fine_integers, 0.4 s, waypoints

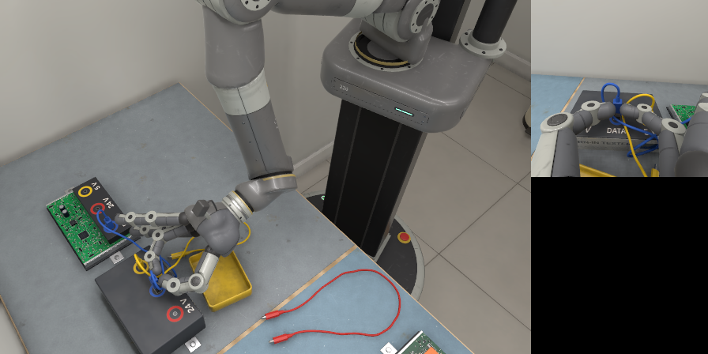R 624 -151 945, 91 -30 -29, -31 -95 2, 6, tips 0 -18 160, 30 127 155, 0 11 162, -30 126 156. Camera 848 218 1701, -54 -34 -77, -54 84 1
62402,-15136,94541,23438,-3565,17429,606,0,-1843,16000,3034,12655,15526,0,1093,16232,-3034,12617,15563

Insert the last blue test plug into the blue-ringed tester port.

62396,-15241,93306,23565,-3554,17414,0,0,711,14170,3034,12653,15545,0,-2636,13107,-3034,12653,15534
